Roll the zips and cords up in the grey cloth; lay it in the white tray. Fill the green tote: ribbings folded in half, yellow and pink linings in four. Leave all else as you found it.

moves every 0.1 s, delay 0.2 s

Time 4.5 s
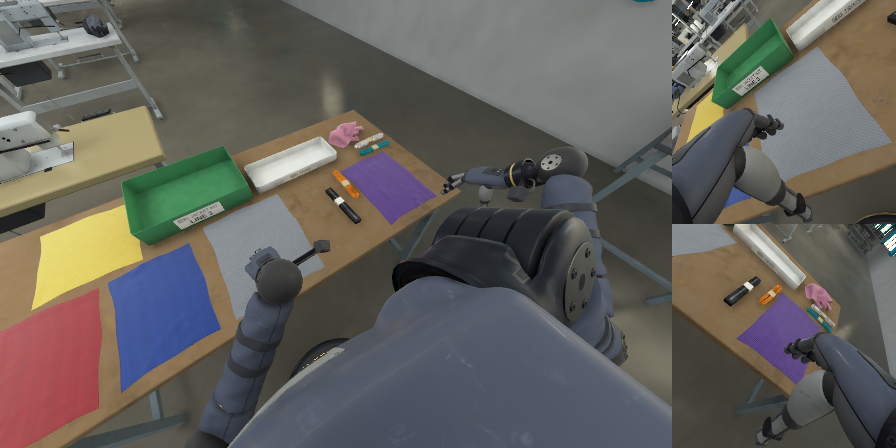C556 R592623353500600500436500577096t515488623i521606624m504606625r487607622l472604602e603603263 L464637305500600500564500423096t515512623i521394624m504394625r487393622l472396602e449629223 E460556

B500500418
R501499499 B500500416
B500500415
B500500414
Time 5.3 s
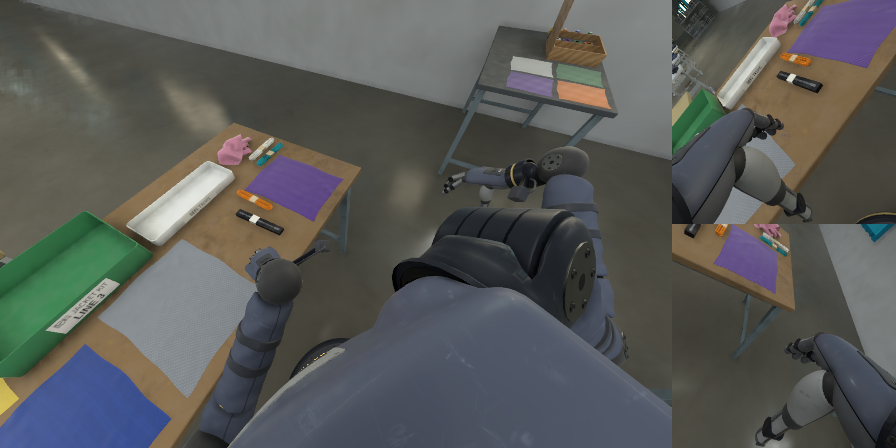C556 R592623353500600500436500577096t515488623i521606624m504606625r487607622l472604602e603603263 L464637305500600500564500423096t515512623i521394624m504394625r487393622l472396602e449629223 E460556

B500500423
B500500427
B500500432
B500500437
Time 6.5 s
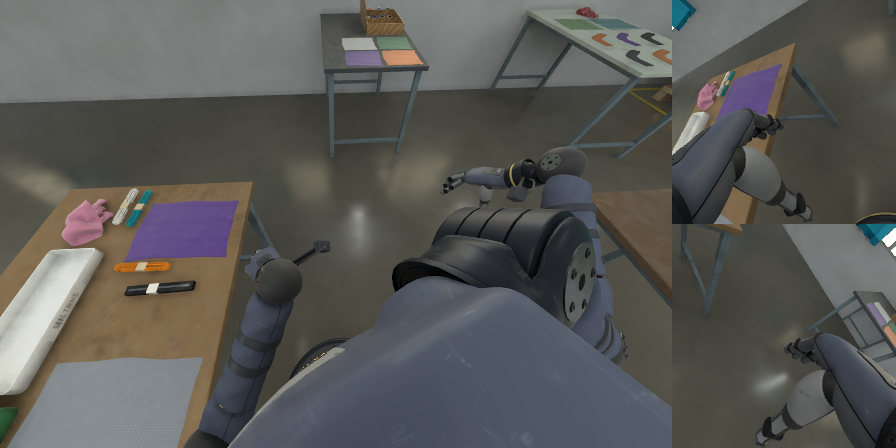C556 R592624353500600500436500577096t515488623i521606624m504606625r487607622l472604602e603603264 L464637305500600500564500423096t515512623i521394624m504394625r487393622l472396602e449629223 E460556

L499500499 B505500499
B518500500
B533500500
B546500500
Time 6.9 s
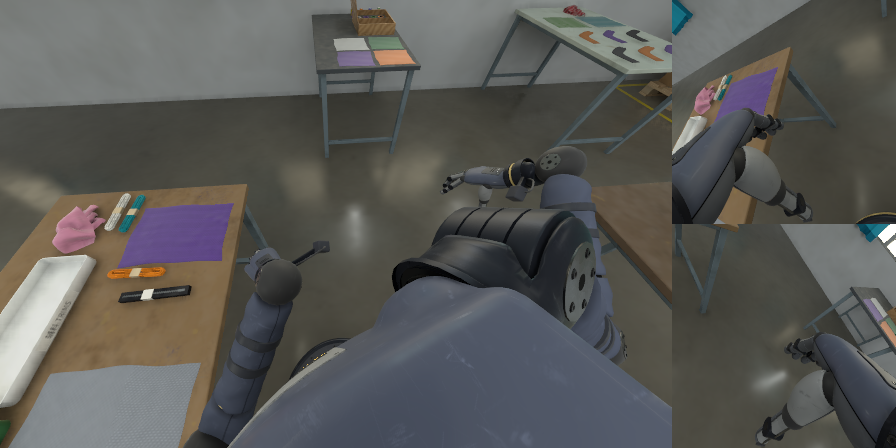C555 R591623354499600500436499577096t515488623i521606624m504606625r487607622l472604602e603603264 L463637306499600501564501423096t515512623i521394624m504394625r487393622l472396602e449629223 E460556

B554500501
B558500500
B555500500
B547500500
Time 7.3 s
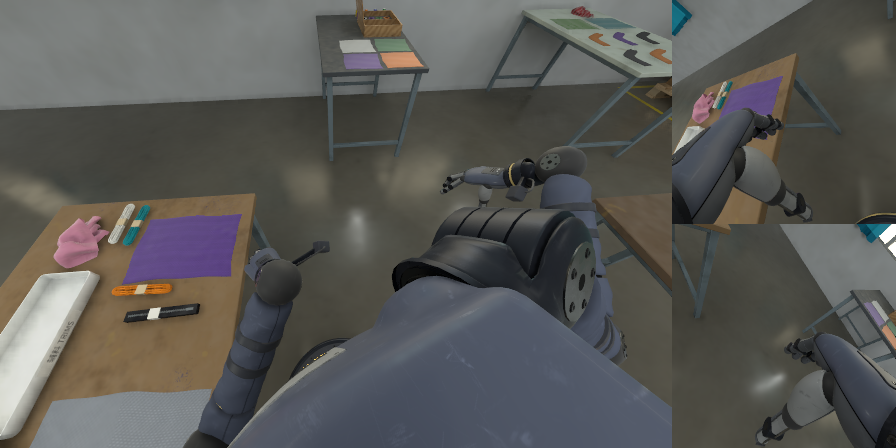C556 R592623353500600500436500577096t515488623i521606624m504606625r487607622l472604602e603603263 L464637305500600500564500423096t515512623i521394624m504394625r487393622l472396602e449629222 E460556

B534500500
B519500500
B506500502
B500500508
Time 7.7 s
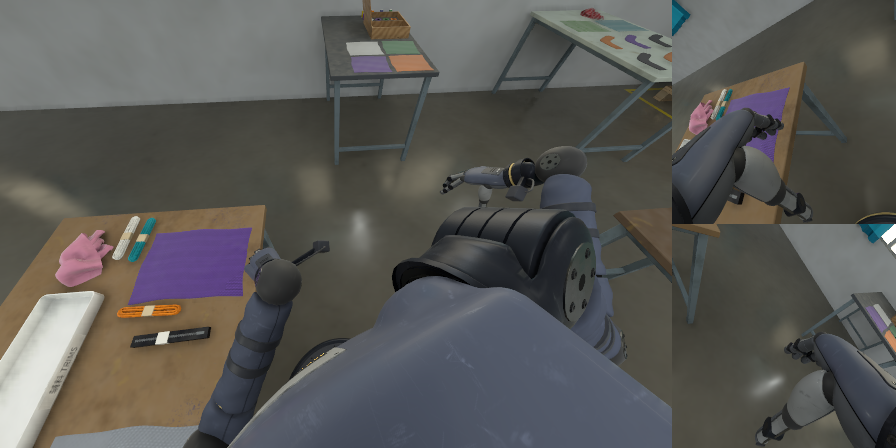C556 R592623353500600499436501577096t515488623i521606624m504606625r487607622l472604602e604603262 L464637304500600499564499423096t515512623i521394624m504394625r487393622l472396602e450629221 E460556

B501500517
B503500526
B505500535
R497500503 L497501502 B507500543
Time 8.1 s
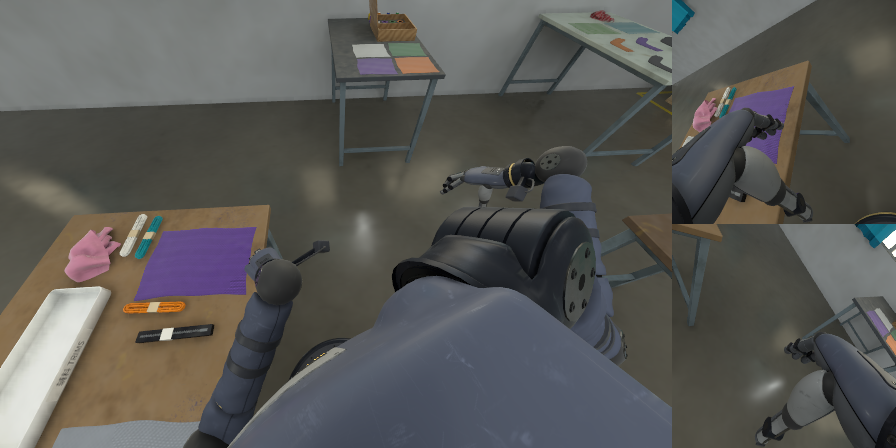C556 R591623353500600500436500577096t515488623i521606624m504606625r487607622l472604602e602603264 L464637305500600500564500423096t515512623i521394624m504394625r487393622l472396602e448629223 E460556

B508500551
B508500557
R499500500 B508501563
L499500499 B510501569
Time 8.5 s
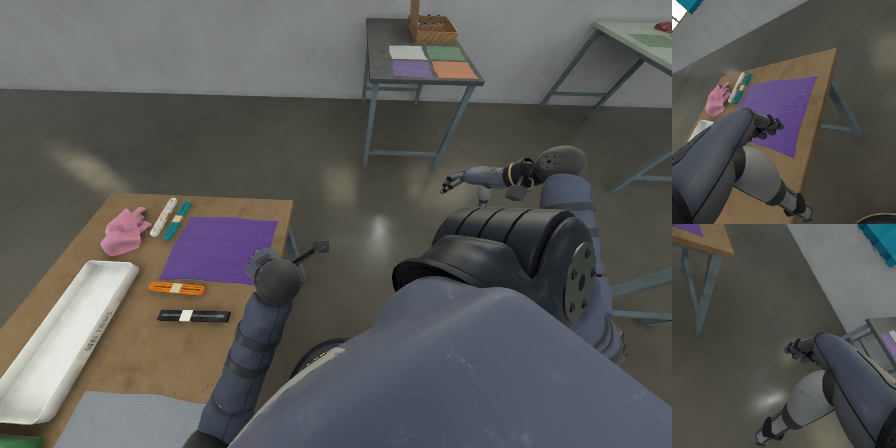C556 R591623353500600500436500577096t515488623i521606624m504606625r487607622l472604602e603603264 L464637305500600500564500423096t515512623i521394624m504394625r487393622l472396602e449629223 E460556

B511501574
B511501577
B511501580
B512501582
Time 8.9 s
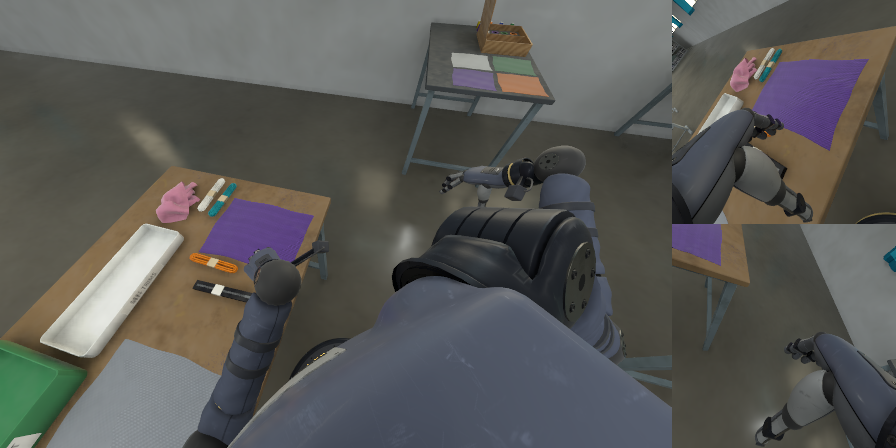C556 R591624353500600500436500577096t515488623i521606624m504606625r487607622l472604602e605603260 L464637305500600500564500423096t515512623i521394624m504394625r487393622l472396602e449629223 E460556

B512501583
B512501583
R499500500 B512501583
B511501581
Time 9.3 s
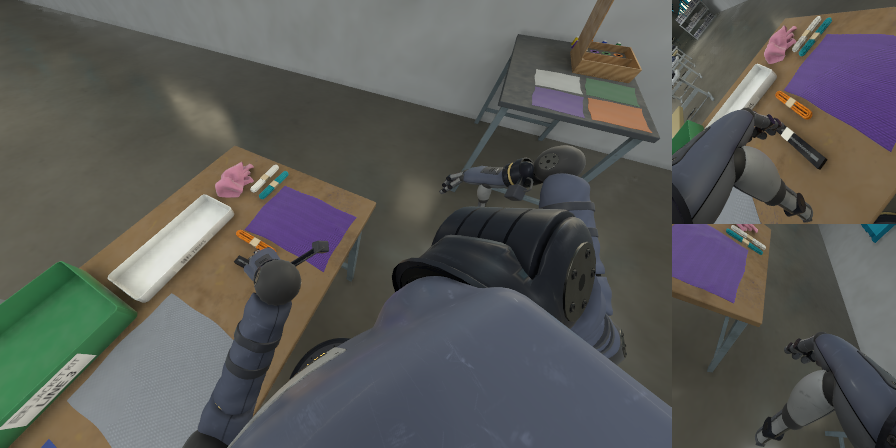C556 R591623353500600500436500577096t515488623i521606624m504606625r487607622l472604602e603603264 L464637305500600500564500423096t515512623i521394624m504394625r487393622l472396602e449629222 E460556

B511501578
R500499499 B510501573
B510501569
B509501564
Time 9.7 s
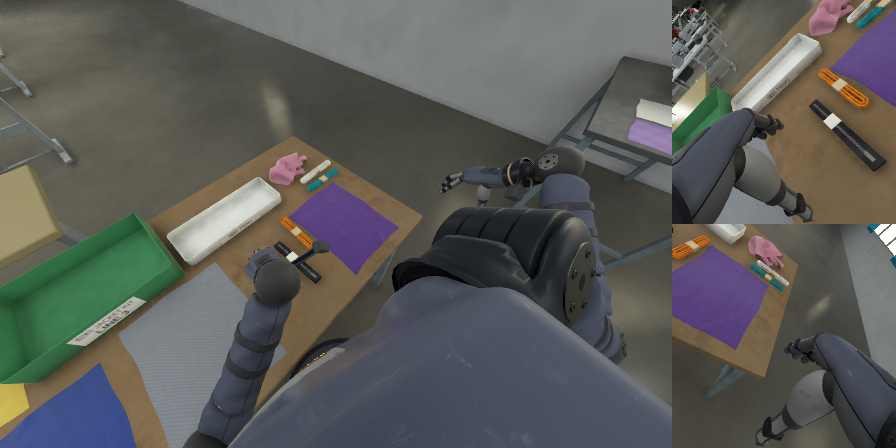C556 R591623354500600500436500577096t515488623i521606624m504606625r487607622l472604602e603603264 L464637305500600500564500423096t515512623i521394624m504394625r487393622l472396602e449629222 E460556

B508501558
B507501550
R501500499 B506501543
B505501535
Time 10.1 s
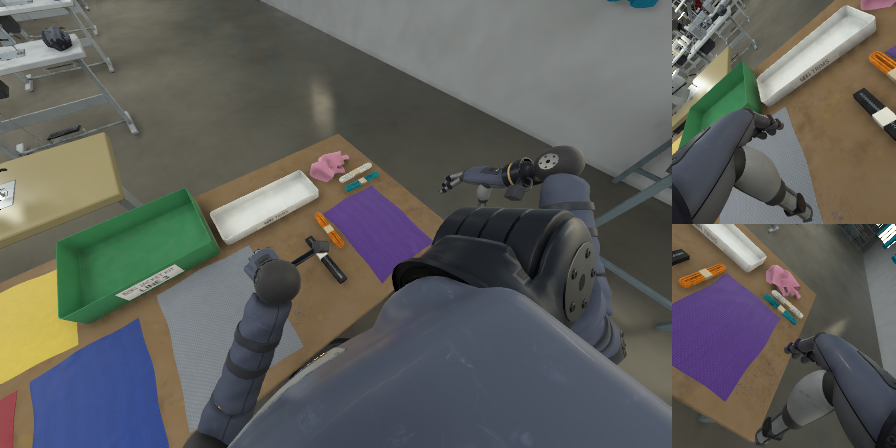C556 R591623354500600500436500577096t515488623i521606624m504606625r487607622l472604602e604603262 L464637305500600500564500423096t515512623i521394624m504394625r487393622l472396602e449629223 E460556

R501500499 B504501527
L501500500 B503500518
R502499498 B501500509
L501499500
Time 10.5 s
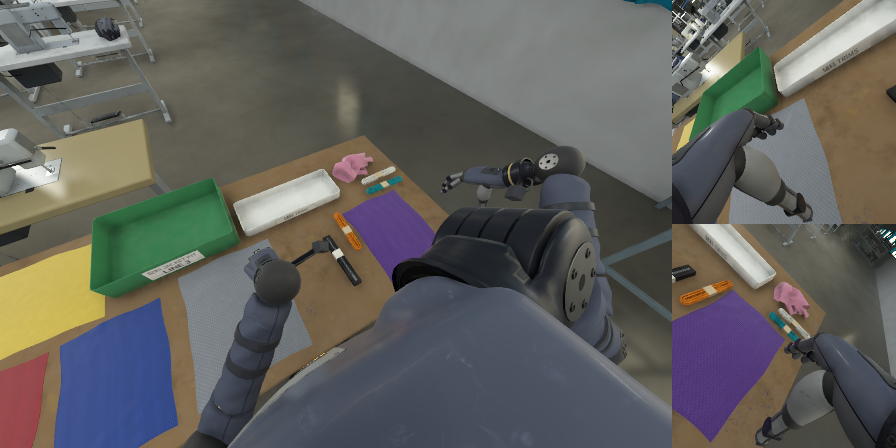C556 R591623353500600500436500577096t515488623i521606624m504606625r487607622l472604602e603603264 L464637305500600500564500423096t515512623i521394624m504394625r487393622l472396602e449629222 E460556

R501500499
hold
hold
R499500501t500501500i500499500m500499500r500499500 Lt500499500i500501500m500501500r500501500l500501500
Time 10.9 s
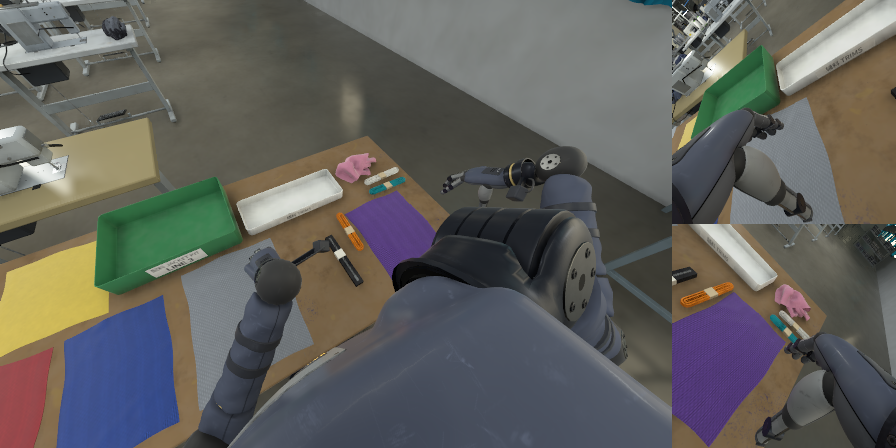C556 R591623353500600500436500577096t515488623i521606624m504606625r487607622l472604602e603603264 L464637305500600500564500423096t515512623i521394624m504394625r487393622l472396602e449629223 E460556

R497500504t500509501i500491501m500491500r500491500l500493504 L502500501500503500500t500491501i500509501m500509500r500509500l500507504e495499502
R495500508t500511501i500487501m500488500r500488500l500491505 L505500502500506500500t500489501i500513501m500512500r500512500l500508504e489498504
R492500514500501500500t500515501i500486501m500488500r500488500l501491504 L507500504500509500500t500485501i500514501m500512500r500512500e484497506
R490500519500502500500t500513500i500488500m500488500r500488500l501490504 L508500506500512500500t500487500i500512500m500512500r500512500l501507503e486497505
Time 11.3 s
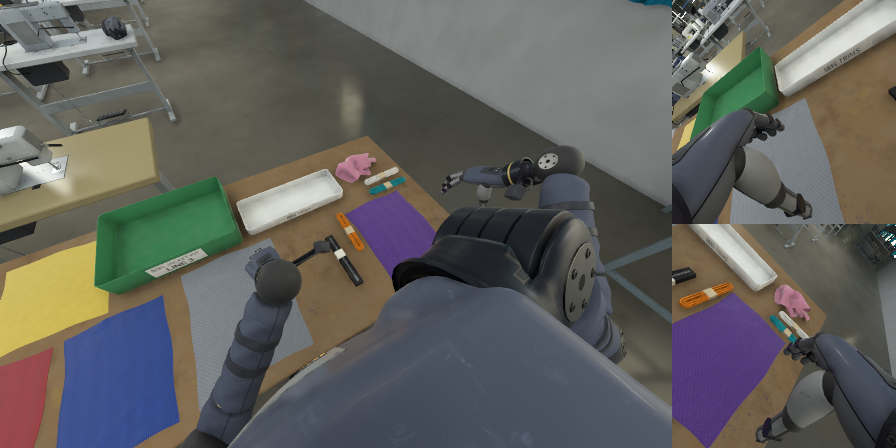C556 R590623355500600500436500577088t515495624i521597625m504599625r488599622l472599605e603603265 L465637306500600500560500420088t515505624i521403625m504401625r488401622l472401605e447628224 E460556

R487502524500502500500t500513500i500488500m500488500r500488500l500492503 L511501507500515500500t500487500i500512500m500512500r500512500l501508503e490497504
R485503527500502500500t500513500i500489500m500488500r500488500l500487502 L513502508500517499500t500487500i500511500m500512500r500512500l500512503e492497504
R484504528t500511500i500490500m500488500r500488500l500487501 L515502509500518499500t500494500i500505500m500511500r500510500
R484505528500502500500t500504500i500495500m500495500r500495500 L514502509500518500500t500496500i500505500m500505500r500505500
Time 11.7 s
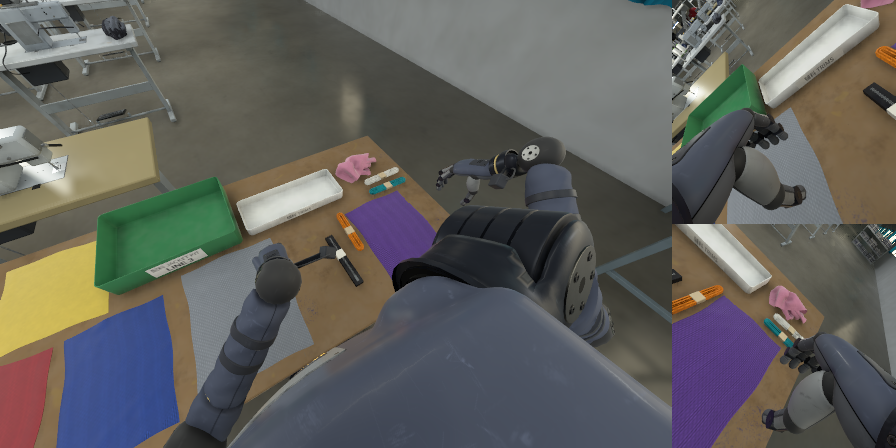C556 R585624365500600499438500579057t515511624i521582626m504584625r488584622l472587610e604603274 L469637308500600500542500409057t515489624i521418626m504416625r488416622l473411609e442627226 E460556

R484506528501502500500t500502500i500496500m500495500r500495500l500498499 L514503509500518500500t500502500i500501500m500501500r500504500l500504500
R484507527501502500500t500499500i500499500m500499500l500499500 L514504509500518499500t500495500i500504500m500500499l500504500
R484508527501502500500t500505499i500496499m500498499 L515504509500518499500t500498500i500501500m500502500r500501500l500501500
R484509527500503500500t500502500i500499500m500498500 L515505509500518500500t500495500i500503500m500502500l500501500
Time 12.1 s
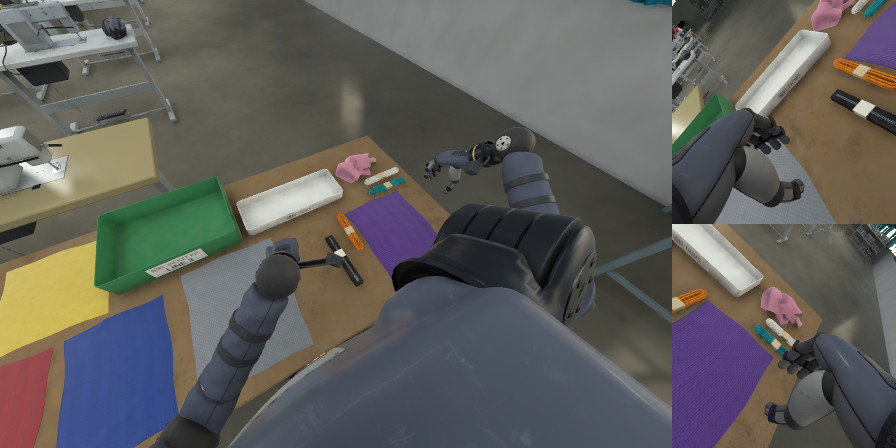C556 R579627377500600500441500580045t515516624i521576626m504577625r488577622l472578609e603603284 L476639312500600500517500401050t515486624i521422626m504421625r488422622l472419610e439626228 E460556

R485511527t500505500i500497500m500498500 L515505510501518500500t500489499i500506499m500505500
R485513526501502500500t500500501i500501500m500499500 L515506510501518500500t500501500i500499500m500501500
R486514525501502500500t500499500i500501500 L515507509500518499500t500503500i500498500m500499500
R486514525501503500500 L515507509500518499500m500498500e491492513
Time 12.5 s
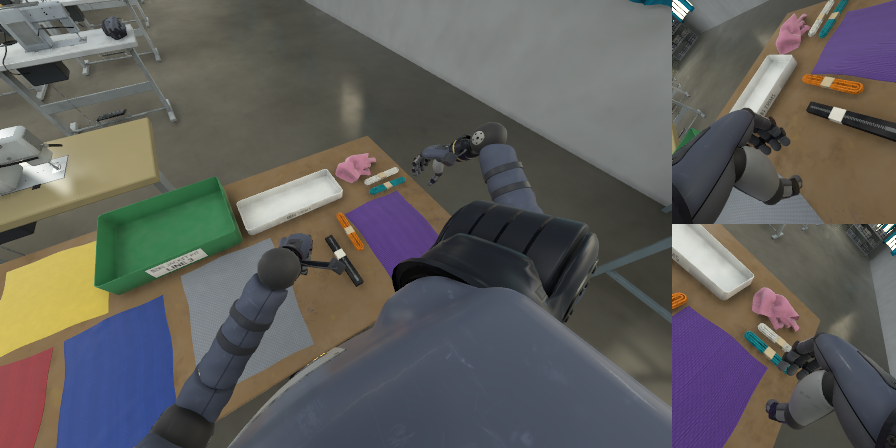C556 R572632388500600499443500582039t515520624i521573625m504575625r488576622l472578610e600602295 L482641316499600500490500401037t515478624i521427625m504425625r488422622l472420610e436624232 E460556

R486515525 L516507510500518500500e486488517
R486518524500502500500 L516508510500519500500e484485520
R486519523500502500500 L516508511500519499500e484483521
R487520522501503500500 L515509511500518499500e485482522
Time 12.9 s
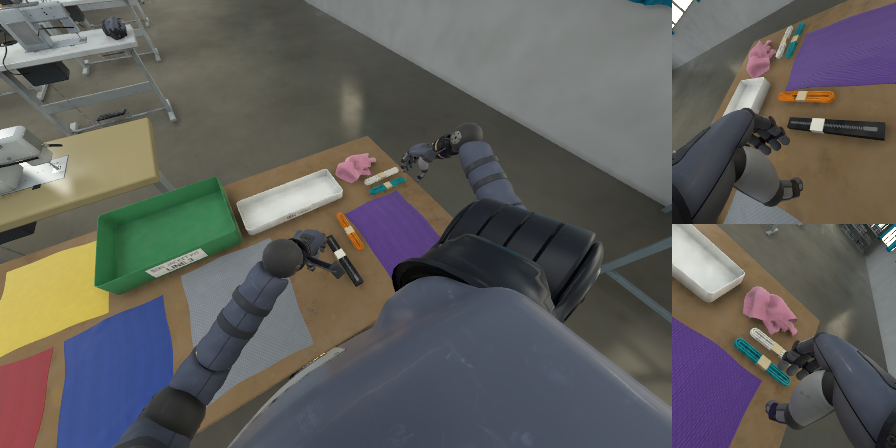C556 R566639399500600499446500584042t515518624i521575625m504575625r488576622l472578610e596602304 L489644321499600500463499407046t515484624i521423625m504423625r488422622l472420610e432619239 E460556

R488520521501503500500 L516509510500518499500e488480522
R488522520 L516510509500518499500e491480523
R489523520500502500500 L516511510500518500500e495479524
R489524518500503500500 L516514510500518500500e499479524
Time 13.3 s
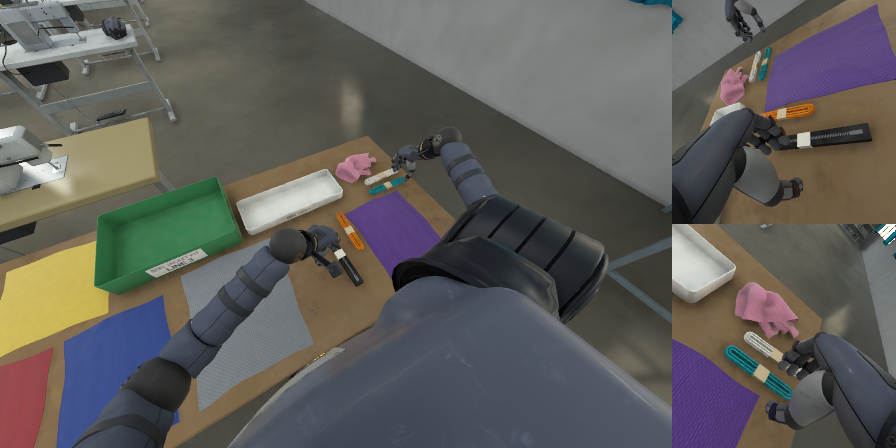C556 R561648408500600500449500586042t515518624i521575625m504575625r488576622l472578610e589604311 L496648325500600500439500421046t515484624i521423625m504423625r488422622l472420610e427611249 E460556

R491524515 L515518510500517499500e502478523
R493524511501501500500 L514523509501515499500e508484519
R495521508501502500500 L512524508501513500500
R497518505 L510523506500511500500
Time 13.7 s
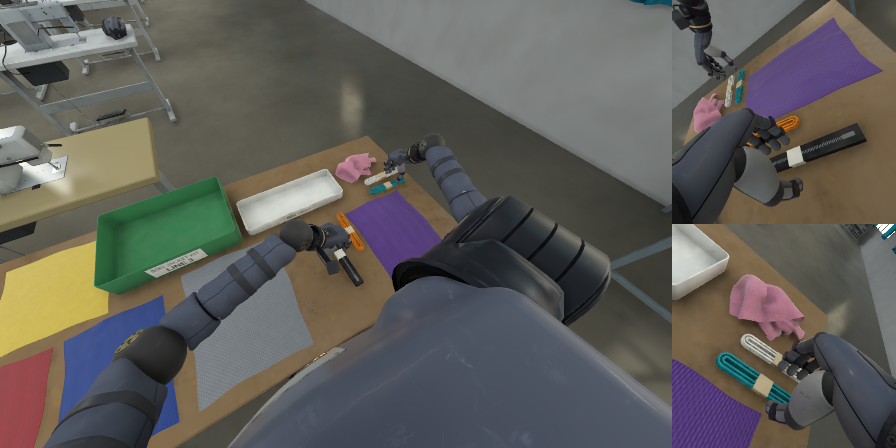C556 R557658415500600499451501587042t515518624i521575625m504575625r488576622l472578610e581606317 L503656329500600500421500438046t515484624i521423625m504423625r488422622l472420610e428602258 E460556

R498513503 L508519504500508499500
R498509502 L506513503500505499500
R499504502 L503506502501503500500
hold
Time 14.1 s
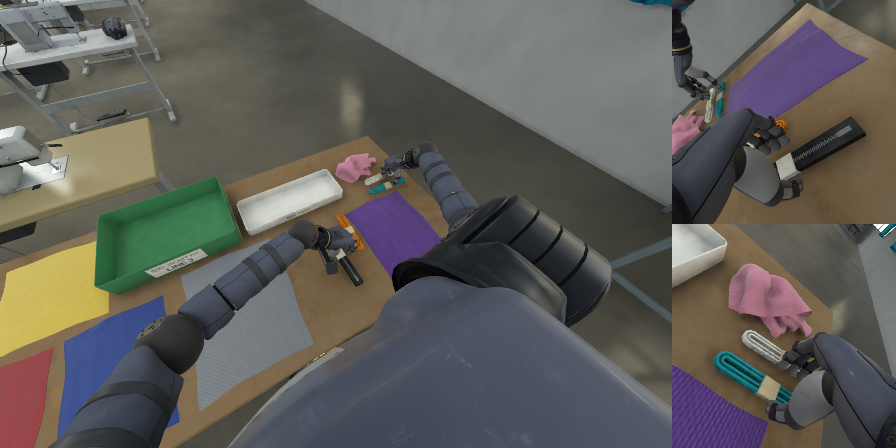C556 R556665417500600500453500588042t515518624i521575625m504575625r488576622l472578610e577607319 L506665332500600500414500449046t515484624i521423625m504423625r488422622l472420610e435602261 E460556

L499500499500500500500
hold
R500500499
R500502499 L500502500
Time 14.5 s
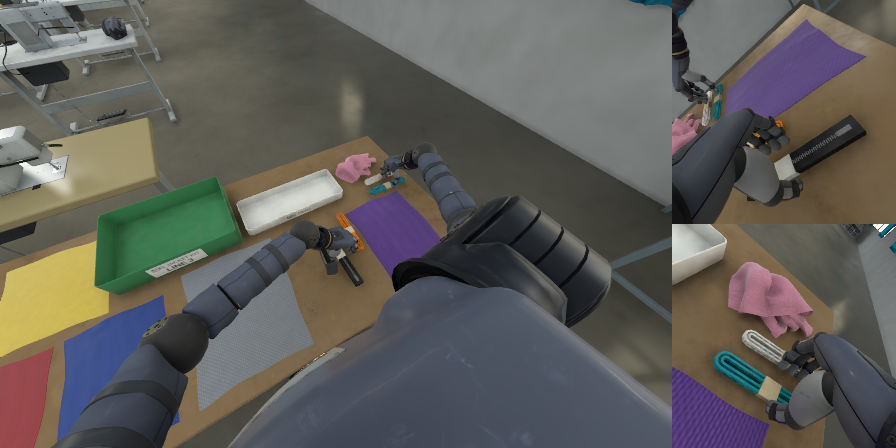C556 R556665417500600500453500588042t515518624i521575625m504575625r488576622l472578610e577607319 L506665332500600500414500450046t515484624i521423625m504423625r488422622l472420610e435602261 E460556

R500504499 L500505500
R499505500 L501505499
R499505500 L501505499
R500505499 L500505500
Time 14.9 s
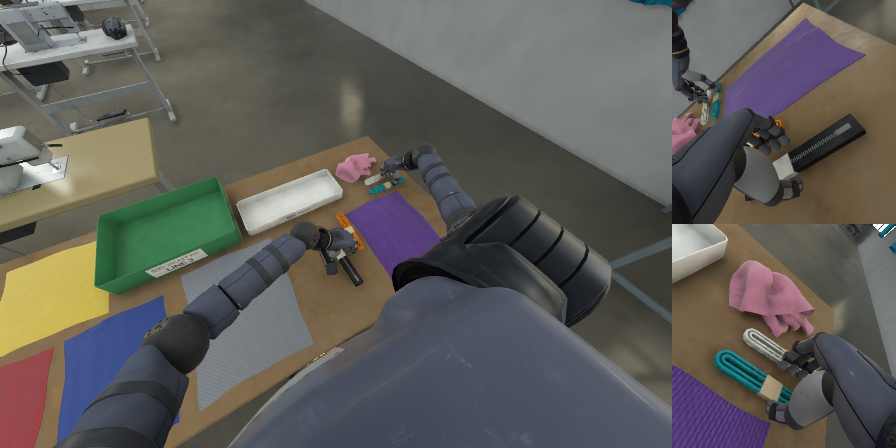C556 R556666417500600500453500588042t515518624i521575625m504575625r488576622l472578610e577607319 L506667332500600500414500450046t515484624i521423625m504423625r488422622l472420610e436603261 E460556

R500505499 L500505500
R500505500 L500504500
R500504500 L500505500
R500505500 L500505500e501499502
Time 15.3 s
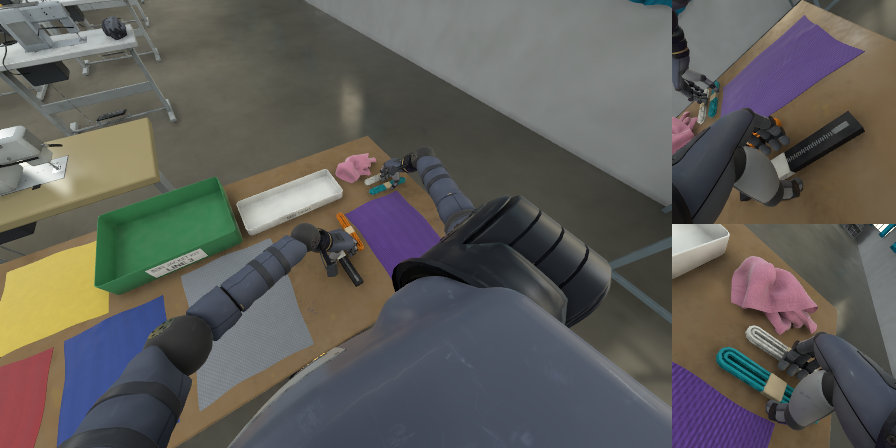C556 R556669417500600500453500588042t515518624i521575625m504575625r488576622l472578610e576608319 L507669332500600500414500449046t515484624i521423625m504423625r488422622l472420610e437604261 E460556

R500505499 L500505500e500497504
R500505499 L500504500e499496504
R500505499m500501501 L500505500e500496503
R500500500 L500500500e500500500
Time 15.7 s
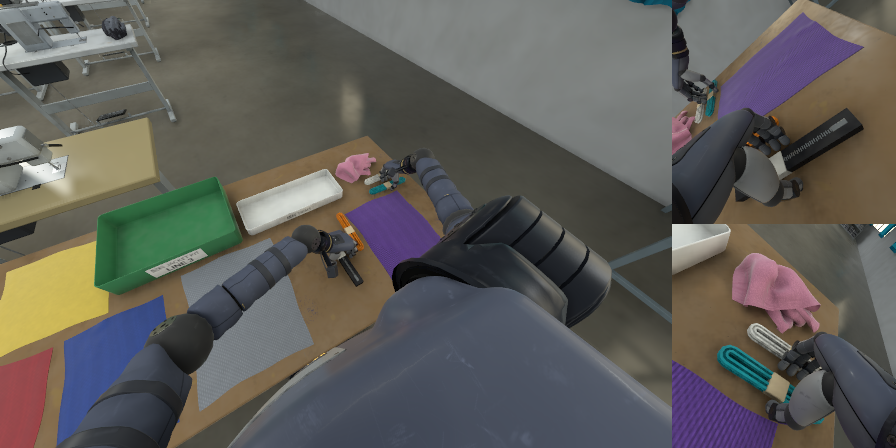C556 R556670417500600500453500588042t515518624i521575625m504575625r488576622l472578610e575608319 L507671332500600500414500450046t515484624i521423625m504423625r488422622l472420610e437603262 E460556

hold
hold
hold
hold
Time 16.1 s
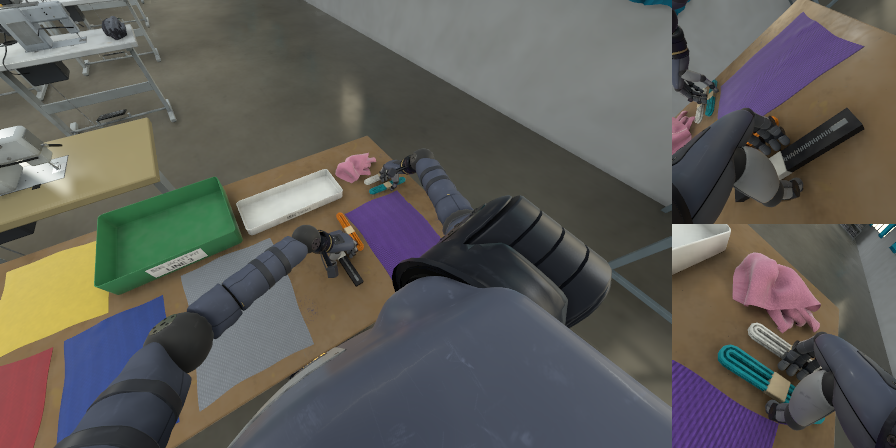C556 R556670417500600500453500588042t515518624i521575625m504575626r488576622l472578610e575608319 L507670332500600500414500450046t515484624i521423625m504423625r488422622l472420610e437603262 E460556

hold
R501500499500501499500t500501500i500498500m500498500r500498500 Lt500498500i500502500m500501500r500502500
R502501498t500505500i500495500m500495500r500495500l500497500 L500501499t500494500i500505500m500505500r500505500l500503500
Rr500495500
R500501499i500495500m500494500r500495500 Li500505500m500505500r500505500
Rt500504500i500495500m500494500r500495500l500497500 Lt500496500i500505500m500505500r500505500l500503500
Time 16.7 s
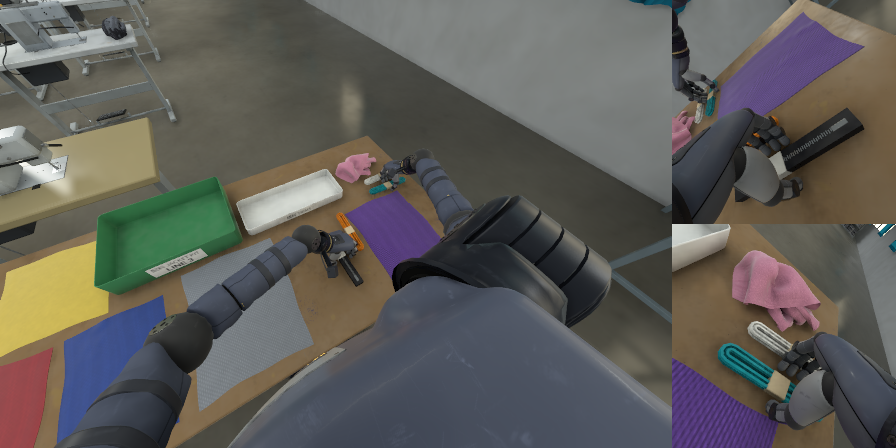C556 R556671416501600500453500588037t515520624i521572625m504572626r488573622l472576610e576608319 L507670332500600500414500449041t515482624i521426625m504425625r488425622l472421610e437603262 E460556

Rt500504500i500495500m500494500r500495500l500496500 Lt500496500i500505500m500505500r500505500
Ri500495500m500494500r500495500 Lt500495500i500505500m500505500r500505500l500503500
Rt500499500i500495500m500499500r500495500l500496500 Lt500495500i500506500m500505500r500505500l500503500
Rt500505499i500498499m500499499r500494500l500491500 Lt500494500i500506500m500505500r500505500l500504500
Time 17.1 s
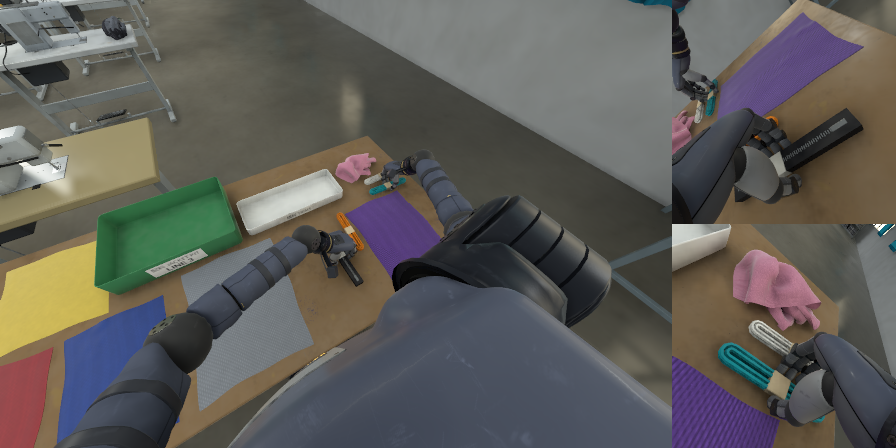C556 R556671416501600500453500588028t515524624i521567626m504566626r488567622l472572610e576608319 L507670332500600500414500449033t515479625i521431626m504431625r488431622l472425610e437603262 E460556

Rt501511498i500496499m500498499r500496500 Lt500494500i500506500m500505500r500505500l500504500
Rt501517496i500495498m500496498r500498499 Lt500497499i500502499m500500499r500506500l500507500
Rt501515496r500497499 Lt501491498i500503499m500500499l500510500
Rt500515496i500493498m500495498l500498500 Lt501485496i500505498m500501499r500502499
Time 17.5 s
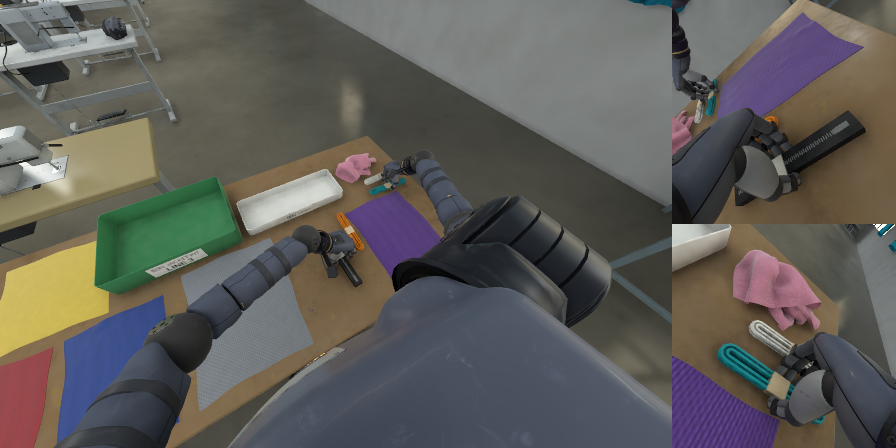C556 R556671416501600500453500588025t515525624i521565625m504565625r487563622l472564610e576608319 L507670332500600500414500449027t515478625i521436626m504436626r488436622l472429610e437603262 E460556

Rt500513497i500492498 Lt501482496i500507498m500503499r500503499
R500499500 L499500500
R500495500 L498494500500499500500i500508498m500503499r500503499
R500488500 L497486499500497500500
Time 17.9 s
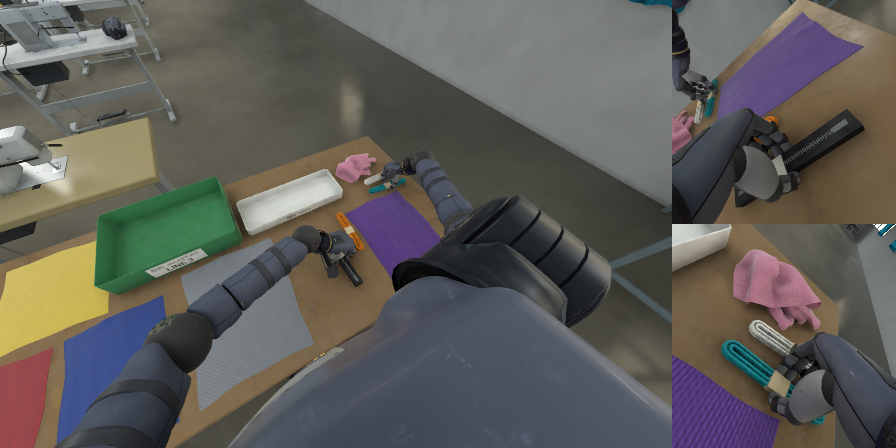C556 R556671416501600500453500588022t516528624i521565625m504564625r487562622l472561610e576608319 L507670332500600500414500450025t515476624i521436625m504436625r487437622l472438610e437603262 E460556

R499480498500499501500 L495478498500494500500
R496474495 L490475497500491500500
R489474488 L483479496500487500500
R482478480501499501500 L475486494500484500500
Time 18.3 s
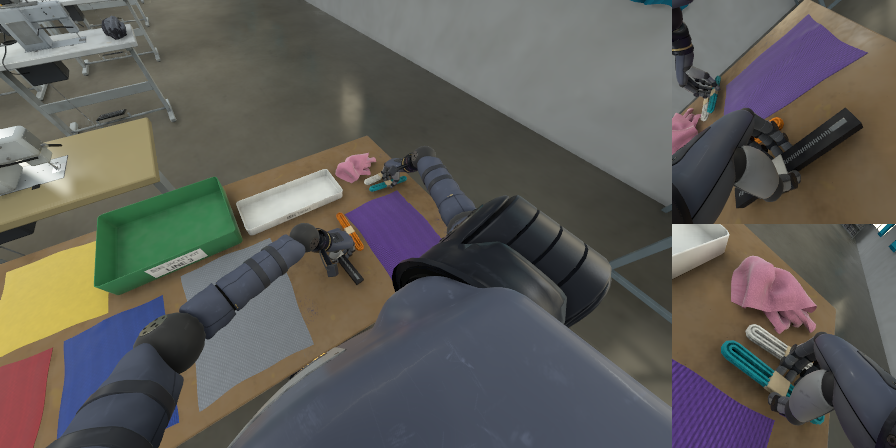C556 R556663415500600500453500588021t516528624i521564625m504563625r487562622l472561610e579607317 L504663331500600500418500443025t516475625i521436626m504436625r487437622l472438610e431601261 E460556

R476485474502499501500 L469491492500483500500
R474489471502499501500 L465494490500483500500
R473492470502500502500 L462495489500483500500
R473494471502500502500t499512497r501497499 L461496489500484500500
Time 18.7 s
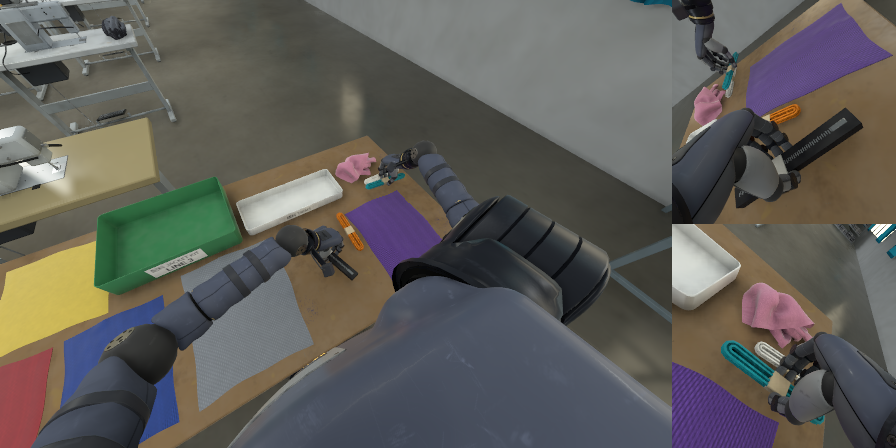C556 R548657407499600502452498588021t516528624i521564625m504563625r487562622l472561610e584610308 L494658328500600500432500427025t516475625i521436626m504436625r487437622l472438610e420603253 E460556

R473496471 L460497489500484500500
R473497470502499501500 L460497489499483501500
R473498470502499502500 L461498489499483500500t499485496r501503499e481502476
R473498470502499502500 L462499490500483500500e483502476
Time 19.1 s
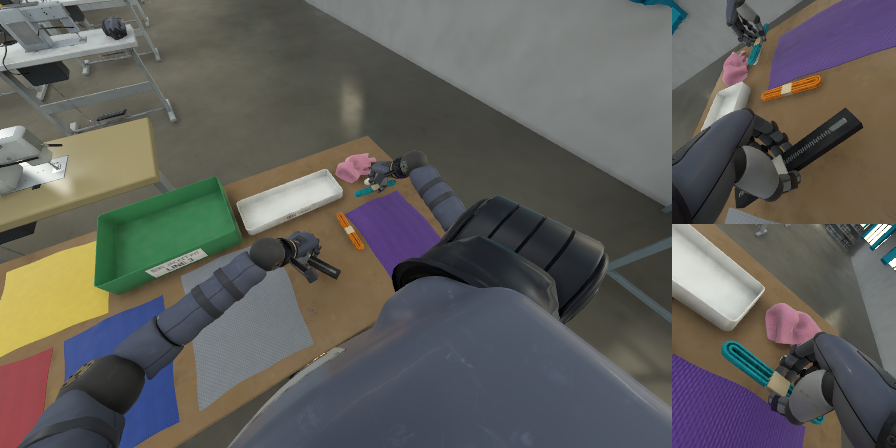C556 R535654393497600506451494587021t516528624i521564625m504563625r488562622l472561610e584615299 L475656323500600500455500411025t516475625i521436626m504436625r487437622l472438610e410605242 E460556

R473499471502500501500 L463500490500483501500e486503477
R473500470502500501500 L466501490500484501500
R474500470502499501500 L467501492500484500500
R473500471502499502500 L468501492500483500500
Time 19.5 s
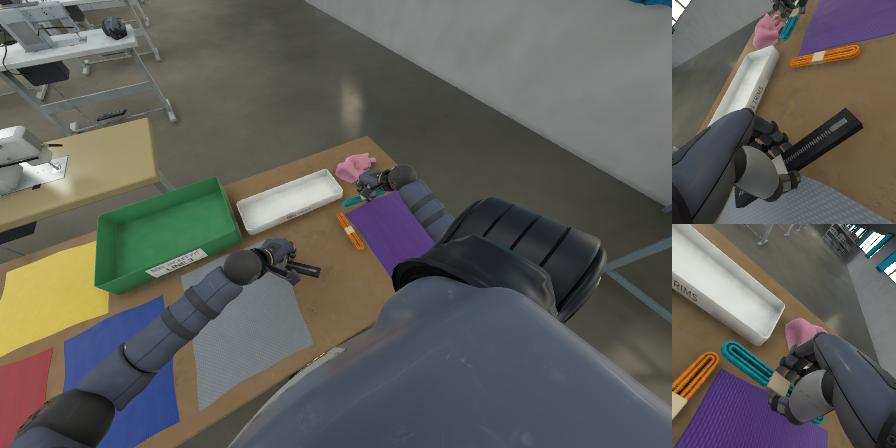C556 R525653382495600509451490587021t516528624i521564625m504563625r488562622l472561610e580620289 L461656320500600500476500403024t516475624i521436626m504436625r488437622l472438610e403607232 E460556

R473501471502499502500 L468502491500483500500
R473501470 L469502491500483500500
R474500470502499501500e483510475 L469504492500483501500
R473500470502499501500e482509474 L470505492500483501500
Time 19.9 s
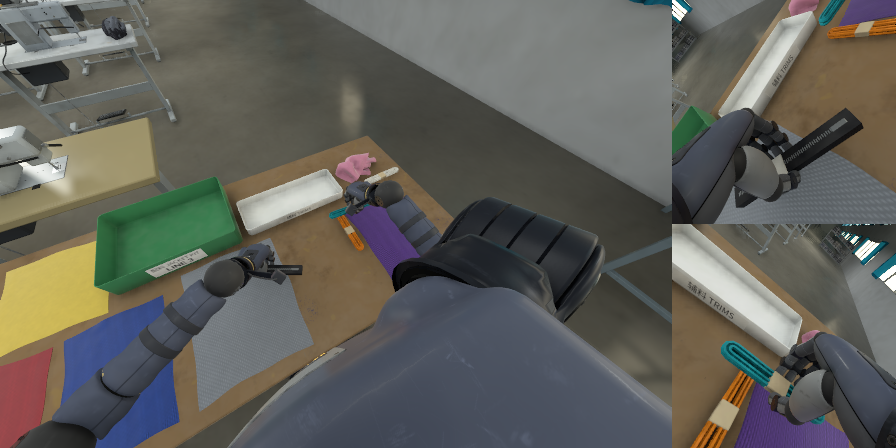C556 R513653370493599512451486586021t516528624i521564625m504563625r488562622l472561610e575624280 L447657316500600500500500400024t516475624i521436626m504436625r488437622l472438610e401609223 E460556

R473501470502499501500 L469506492500483500500
R473501471502499501500e491503481 L470507492500484500500
R475502473502499502500e497501487 L471509492500485501500
R478502475t498512497m500497499e501499491 L474511493499486500500
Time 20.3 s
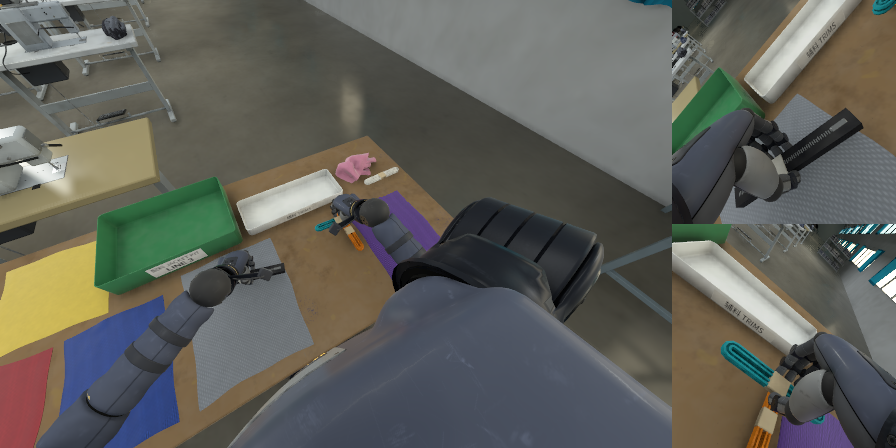C556 R502654357491599515450483585021t516528624i521564625m504563625r488562622l472561610e569627270 L434659313500600500526500403024t516475624i521436626m504436625r488437622l472438610e400610217 E460556

R481501479501500501500e502499495 L480515495500489500500
R484501482501499501500e499499495 L486519496500492501500
R488501486e499500495 L492519497500495501500
R492501490e500500498 L495514499500497500500
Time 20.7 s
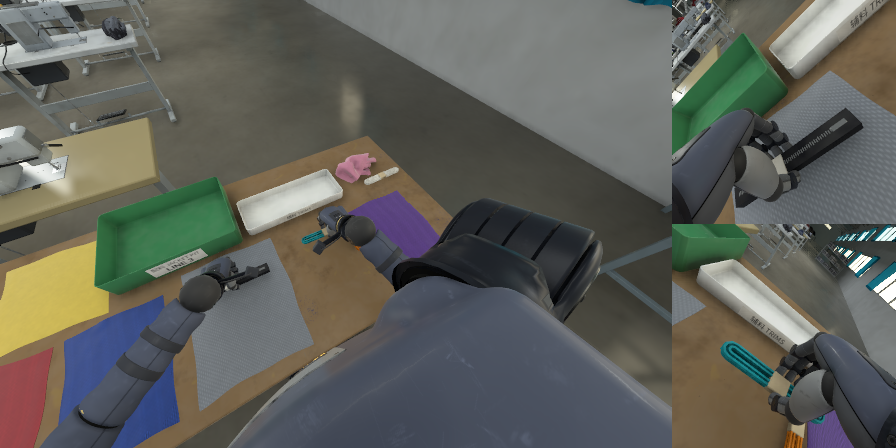C556 R491654346489598517449480584021t515527624i521564625m504563625r488562622l472561610e569627266 L423666310500600500544500410024t516475624i521436626m504436625r488437622l472438610e402612213 E460556

R496500496e501500501 L498508499
R499500499e501500501
Re501500500
Lt498486497m500504499
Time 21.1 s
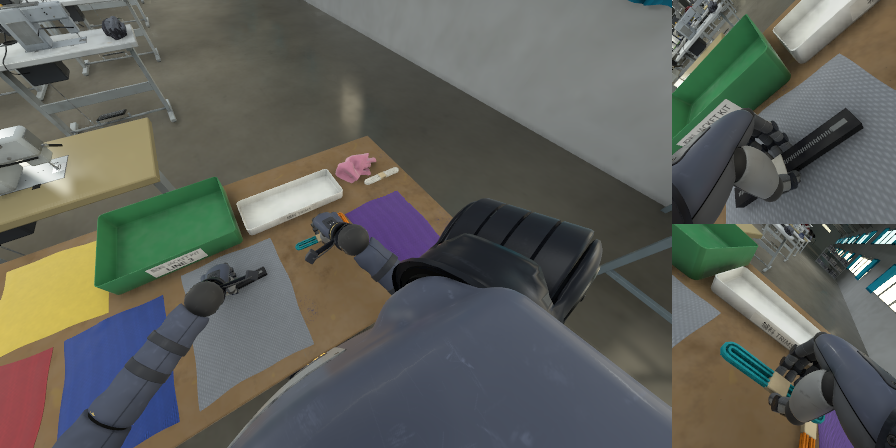C556 R489655344489598517449480584021t515527624i521564625m504563625r488562622l472561610e569627266 L422670310500600500547500411024t516475624i521436626m504436625r488437622l472438610e403613213 E460556

R500500500 Lt498489497i499507498m500503499r500503499
R500500500501500500500 L500499500t500496500i500502500m500501500r500501500
Lt501500500i500499500m500499500r500499500l500499500
L500499501t501502500i500497500m500497500r500497500l500497500
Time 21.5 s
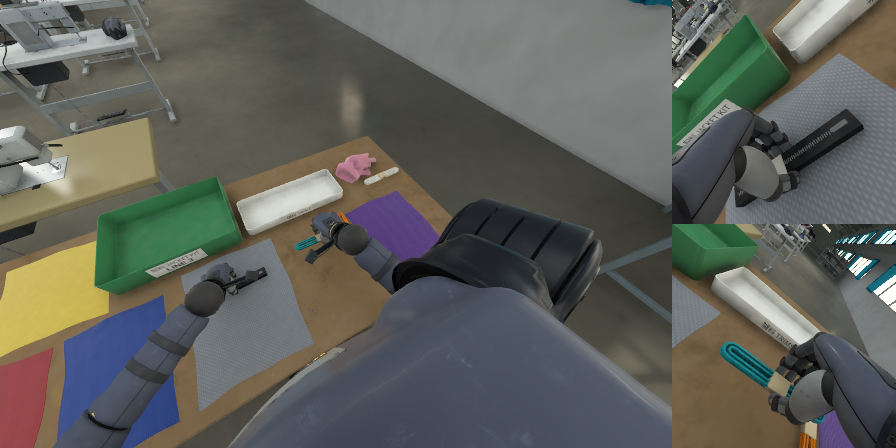C556 R489655344489598518449479583021t515527624i521564625m504563625r488562622l472561610e569627266 L422670310500600500546500411025t515476625i521436626m504436625r488437622l472438610e403613213 E460556

L500499500t500502500i500496500m500496500r500496500l500496500
L500499500t500504500i500496500m500495500r500495500l500495500
Lt499507499i500490499m500491500r500490500l500489500
Lt499505499r500490500l500489500
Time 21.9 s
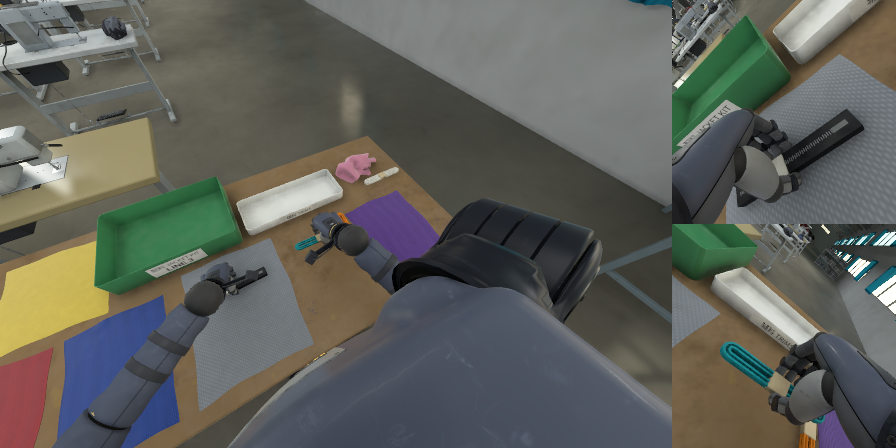C556 R489655344489598518449479583021t515527624i521564625m504563625r488562622l472561610e569627265 L422670310500600500546500411034t516479625i521431626m504431625r488432622l472434610e403613213 E460556

Li500494500l501489499
hold
R499500499 L500499500t500499500m500499500
R495500495e502500504 L500495500l500499500
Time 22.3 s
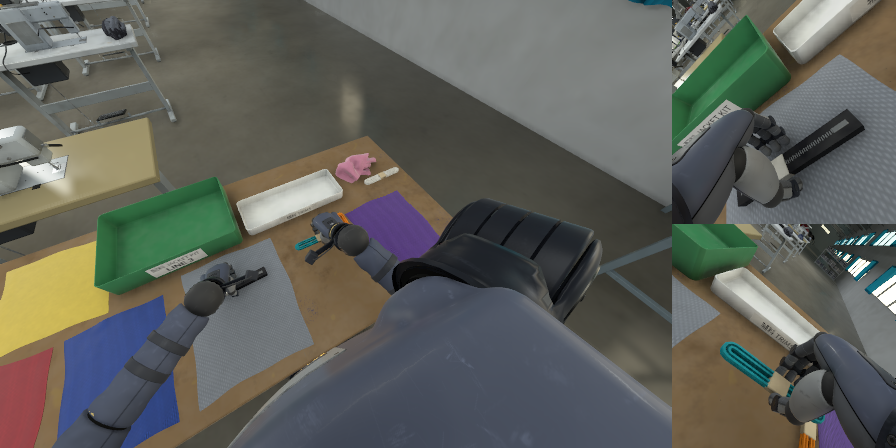C556 R489655344489598518449479583021t515527624i521564625m504563625r488562622l472561610e569627265 L422670310500600500546500411045t515483624i521423625m504424625r487423622l473422609e402613213 E460556

R490500490e502500505 L500489499
R483500485e497501502 L499482498
R477500480501500501500e493502500 L496478497
R470501475e489504501 L487477494500501500500
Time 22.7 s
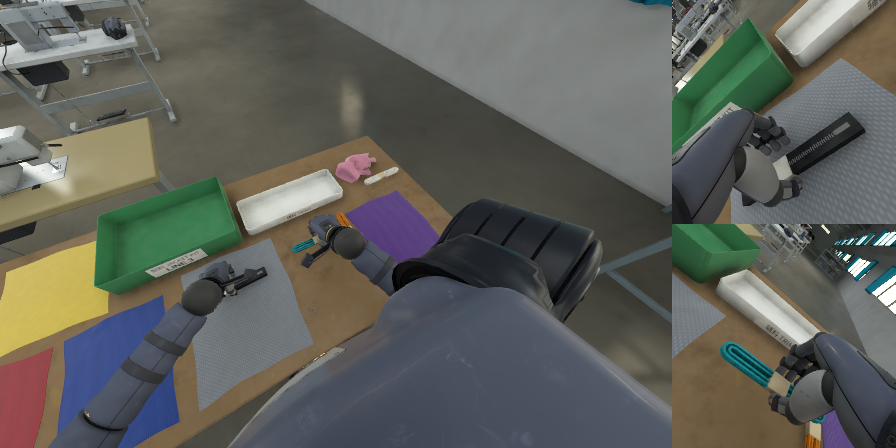C556 R485655340489598518449479583021t515527624i521564625m504563625r488562622l472561610e568627266 L421665309500600500546500411044t515483624i521423626m504424625r487423622l473421609e401612213 E460556

R464502473502500501500e487505508 L479479491
R461502473502500501500e485505516 L472484489500501500500
R461502473502500501500e484505522 L469489488500502499500
R461503473502499502500e481505524 L467491488500503499500
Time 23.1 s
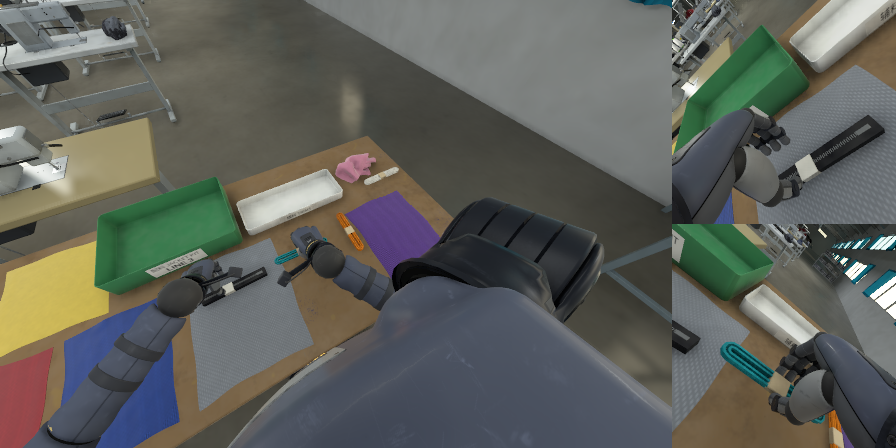C556 R470655329487597521449476583021t515527624i521564625m504563625r488562622l472561610e563629270 L414657306499600500545500411044t515482624i521423626m504424625r487423622l473421609e395607208 E460556

R461504474e477504525 L466492488
R461505474501499501500e473503526 L466493488500502500500
R461506475502499501500e469503517 L466493490500503500500
R461507475502499502500e466504500 L466493493500503500500
